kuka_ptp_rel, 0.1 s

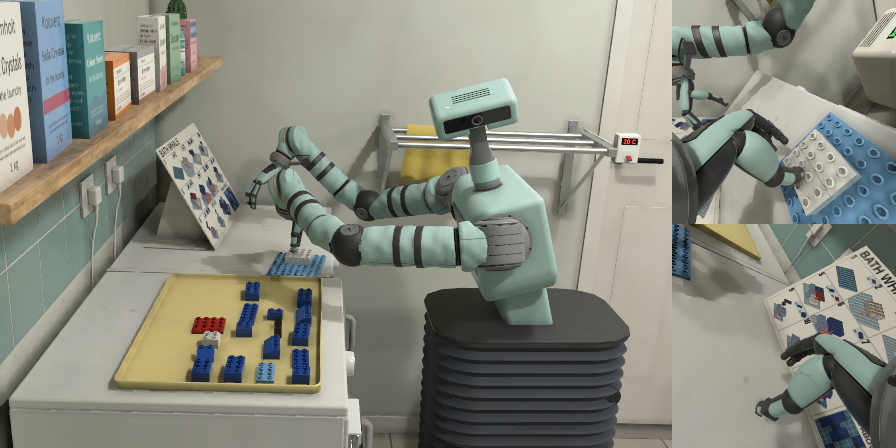R joints 65 48 17 72 98 -129 16, 638 -414 926, -1 0 -100, 86 51 -1, 64, tips 13 1 104, 18 78 105, 3 78 105. L joints 100 12 -52 59 117 -89 -10, 541 -164 886, 1 2 -100, 14 99 2, 24, tips 11 -14 104, 13 -64 106, 5 -37 63. Torso joints 126. Base. Camera 497 1696 1527, -3 -95 -30, -100 2 4

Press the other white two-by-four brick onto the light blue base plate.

R: PTP_REL {A1 -0.25, A2 0.12, A3 0.01, A4 0.61, A5 0.42, A6 -0.24, A7 0.50}
R: GRIP(64.3)
L: PTP_REL {A1 0.77, A2 0.73, A3 0.32, A4 0.83, A5 0.87, A6 -0.87, A7 1.09}
L: GRIP(29.7)
L: SET_thumb({thumb_x 0.8, thumb_y 5.3, thumb_z 0.2})
L: SET_index({index_x 0.0, index_y -4.4, index_z 0.0})
